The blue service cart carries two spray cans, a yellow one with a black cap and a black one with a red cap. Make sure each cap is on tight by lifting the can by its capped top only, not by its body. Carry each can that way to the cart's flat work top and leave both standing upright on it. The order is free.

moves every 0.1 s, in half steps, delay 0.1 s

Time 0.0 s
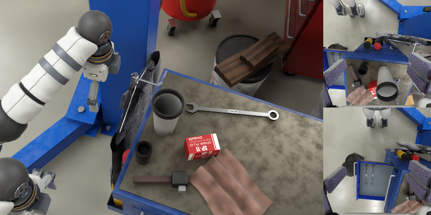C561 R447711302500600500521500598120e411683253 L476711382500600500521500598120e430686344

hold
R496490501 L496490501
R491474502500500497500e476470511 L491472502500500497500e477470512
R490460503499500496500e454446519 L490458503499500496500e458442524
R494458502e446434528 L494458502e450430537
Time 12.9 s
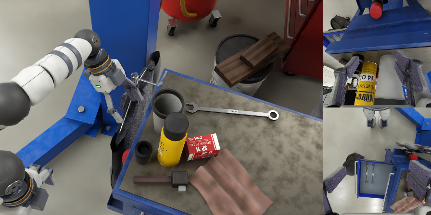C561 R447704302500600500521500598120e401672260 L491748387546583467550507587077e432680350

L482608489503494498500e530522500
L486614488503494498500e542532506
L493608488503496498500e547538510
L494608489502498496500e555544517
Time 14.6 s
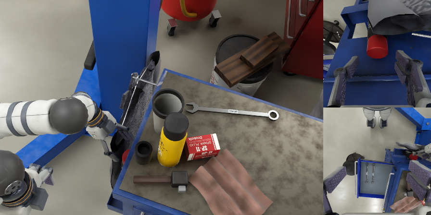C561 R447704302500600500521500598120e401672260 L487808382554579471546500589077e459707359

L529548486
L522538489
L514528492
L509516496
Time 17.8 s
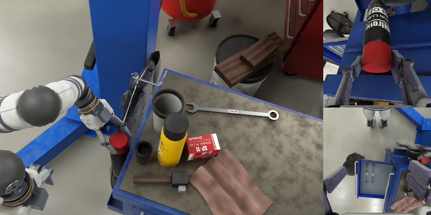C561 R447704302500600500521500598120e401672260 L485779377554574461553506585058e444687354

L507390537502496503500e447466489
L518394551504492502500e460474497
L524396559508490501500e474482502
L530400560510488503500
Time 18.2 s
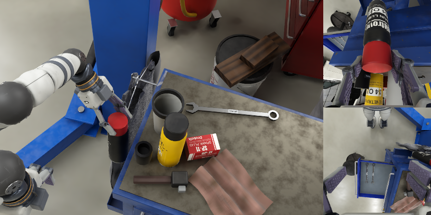C561 R447704302500600500521500598120e401672260 L486755386551578464550507587058e431679351

L532398561510486503500
L533400558507484502500e507502510
L532400553507484500500e518510507
L530396550507486502500e515506521
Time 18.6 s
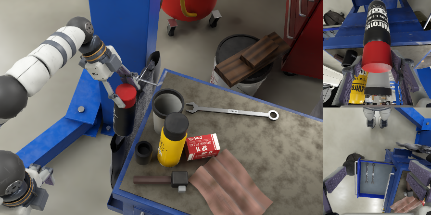C561 R447704302500600500521500598120e401672260 L491734398550582473541504591057e432679354

L529394549507486502500e508498534
L533398545506484498500
L539408539504486495500
L527442523502492496500
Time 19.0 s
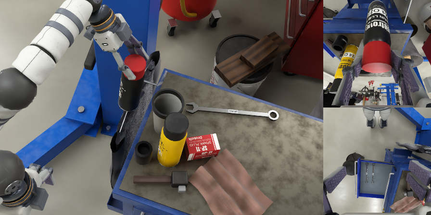C561 R447704302500600500521500598120e401672260 L497715407550585481532502595057e434678360

hold
L502494499
hold
hold
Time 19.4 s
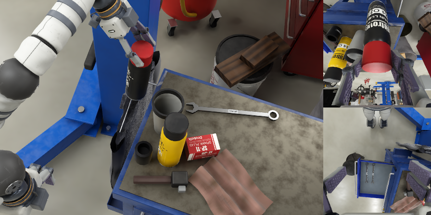C561 R447704302500600500521500598120e401672260 L500708410552584484529501596057e434678365

L536480505500492497500
L572464509499486496500
L596464511500482493500
L601476512498480491500
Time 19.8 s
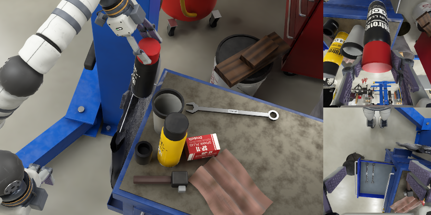C561 R447704302500600500521500598120e401672260 L510704411553584487523501597057e439681372

L597496513498482491500
L586518511500484493500
L560536510501490494500
L530540507e520522487
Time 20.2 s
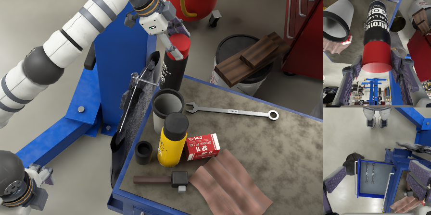C561 R447704302500600500521500598120e401672260 L528705414558581494511500599057e447690382

L507532502e512508476
L499522498
L497508500
hold
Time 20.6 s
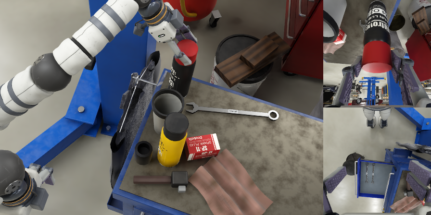C561 R447703302500600500521500598120e401672260 L530711414559581494510500599057e449691378

L498500501
hold
hold
L500502500501500502519
hold
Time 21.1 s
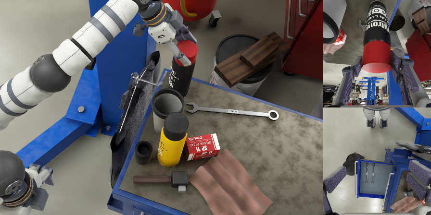C561 R447704302500600500521500598120e401672260 L530711414559581494510500599057e449691378

hold
hold
L500502500
hold
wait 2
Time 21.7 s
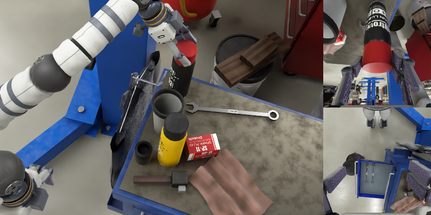C561 R447704302500600500521500598120e401672260 L530712414558581494510500599067e449691378

hold
hold
L491496502
L477488502
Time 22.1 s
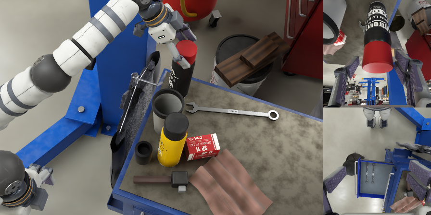C561 R447704302500600500521500598120e401672260 L530712414558581494510500599077e448691378

L461480504499500498540
L446476505500500500540
L432474508500500500540
L416472510500500503540
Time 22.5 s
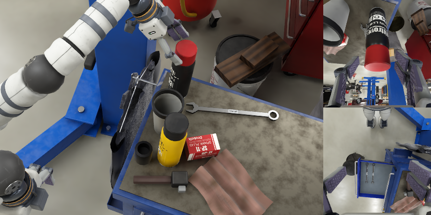C561 R447704302500600500521500598120e401672260 L523708415559581494510500599080e445686374

L407474509e457466469
L409478508500500503500e461472471
L430486507
hold
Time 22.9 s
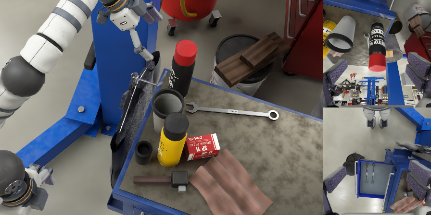C561 R447704302500600500521500598120e401672260 L503702417559580494510500600118e434678366

L491500502
L500500500
hold
hold
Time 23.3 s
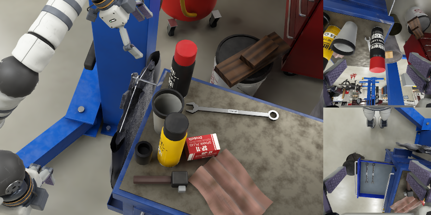C561 R447704302500600500521500598120e401672260 L501702417558581494510500600120e434678366

hold
hold
hold
hold
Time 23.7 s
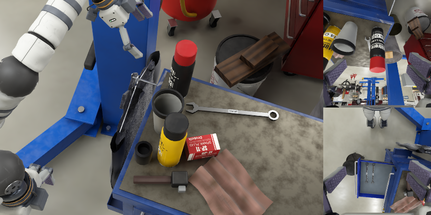C561 R447704302500600500521500598120e401672260 L501702417558581494510500600119e434678366

hold
hold
hold
hold
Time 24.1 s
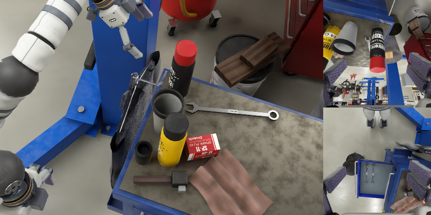C561 R447704302500600500521500598120e401672260 L501702417558581494510500600120e434678366

done
